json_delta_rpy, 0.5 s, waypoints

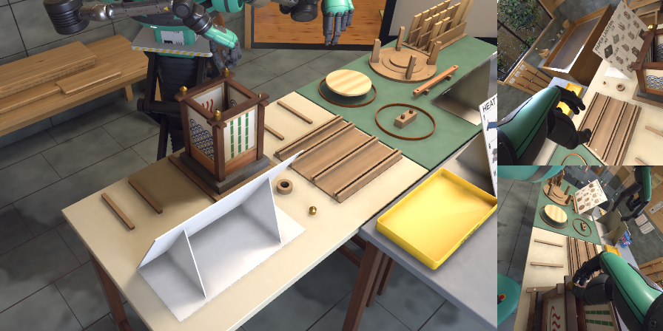R 249 231 306, -1 -1 -100, -36 93 -1, 4, tips 15 38 125, 24 56 126, 6 58 125, -10 40 66, -22 39 59. L 173 517 381, 0 0 -100, -96 -29 0, 36, tips 15 -21 124, 24 -72 125, 6 -72 126, -10 -40 66, -21 -39 60. Base. Camera 1399 505 980, -73 -13 -67, -18 98 1

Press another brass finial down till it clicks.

{"right": {"position": {"x": 0.1, "y": 0.5, "z": -8.7}, "grip": 0.00, "thumb": {"thumb_x": 0.0, "thumb_y": 5.0, "thumb_z": 0.0}, "index": {"index_x": 0.0, "index_y": -6.0, "index_z": 0.0}, "middle": {"middle_x": 0.0, "middle_y": -3.9, "middle_z": -0.7}, "ring": {"ring_x": 0.0, "ring_y": 0.1, "ring_z": 0.1}, "little": {"little_x": 0.2, "little_y": -0.1, "little_z": 0.0}}, "left": {"grip": 0.38, "thumb": {"thumb_x": 0.1, "thumb_y": -0.1, "thumb_z": 0.0}, "ring": {"ring_x": -0.1, "ring_y": 0.4, "ring_z": -0.2}, "little": {"little_x": 0.3, "little_y": 0.1, "little_z": 0.1}}, "base": {"forward": 0.1, "left": 0.0, "turn_left": 0.0}}
